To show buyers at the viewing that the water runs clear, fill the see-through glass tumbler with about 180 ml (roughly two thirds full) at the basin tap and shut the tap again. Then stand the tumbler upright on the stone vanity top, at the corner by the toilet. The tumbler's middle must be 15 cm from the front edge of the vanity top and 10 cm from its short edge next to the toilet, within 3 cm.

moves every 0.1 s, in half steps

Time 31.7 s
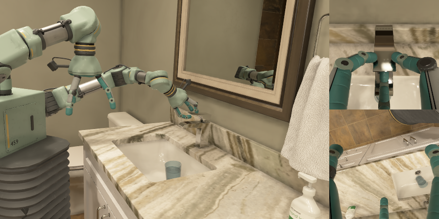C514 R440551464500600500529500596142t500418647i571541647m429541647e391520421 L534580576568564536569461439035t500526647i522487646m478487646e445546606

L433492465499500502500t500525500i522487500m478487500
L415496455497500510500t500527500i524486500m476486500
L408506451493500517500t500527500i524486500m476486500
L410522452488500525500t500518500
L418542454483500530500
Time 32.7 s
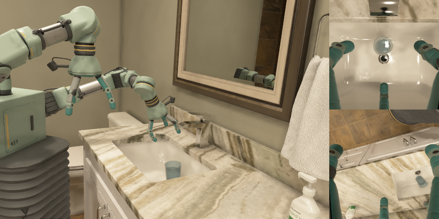C514 R440551463500600500529500596142t500418647i571541647m429541647e391520421 L505603560540589522580477445111t500564647i555468647m445468647e445549609

L478620490485500526500
L485622494490500517500
L493620496494500510500
L503612502
L516598509
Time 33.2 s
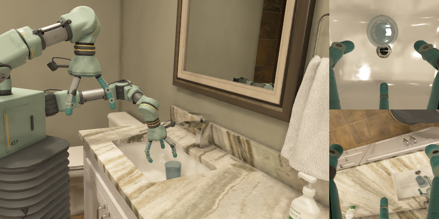C514 R440551464500600500529500596142t500418647i571541647m429541647e391520421 L503627560530594517582483446111t500564647i555468647m445468647e449564610

L530572517
L537550520
L535526519
L524512514
L514502508
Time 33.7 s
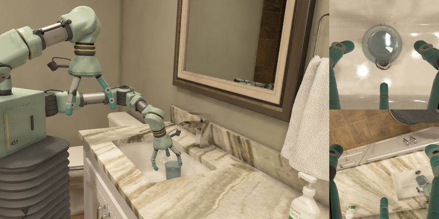C514 R440551464500600500529500596142t500418647i571541647m429541647e391520421 L510639564530594516582483446111t500564647i555468647m445468647e450571609

hold
hold
hold
L499504502t500495500i497502500m503502500
L504512505t500487500i490506500m510506500
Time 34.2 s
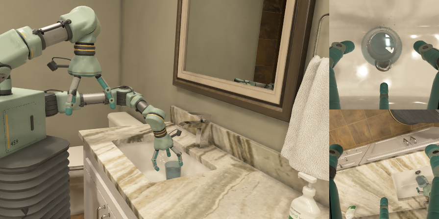C514 R440551464500600500529500596142t500418647i571541647m429541647e391520421 L511639564530594516582483446110t500563647i555468647m445468647e450572609

L512528511
L519538515i490506500m510506500
L520546518t500496500i490506500m510506500
L517544514i490506500m510506500
L513534510t500507500i499501500m501500500
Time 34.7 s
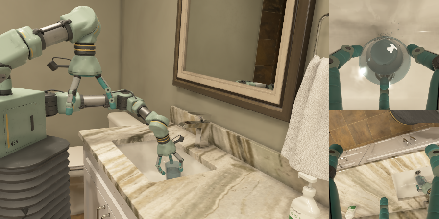C514 R440551464500600500529500596142t500418647i571541647m429541647e391520421 L515649567530594516582483446078t500551647i540477647m461478647e450577608

L509520505t500499500i493505499m507504499
Lt500487498i480512494m520511494
Lt500475496i471517491m528516491
L498496499
Lt500482497
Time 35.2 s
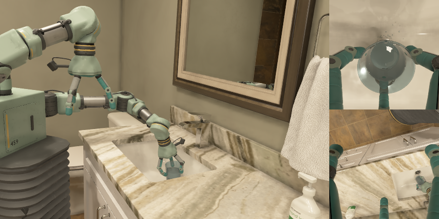C514 R440551464500600500529500596142t500418647i571541647m429541647e391520421 L516651568530594516582483446070t500547646i536479646m465479646e451579608

Lt500483497
hold
L497492498
L495486497
L493476496
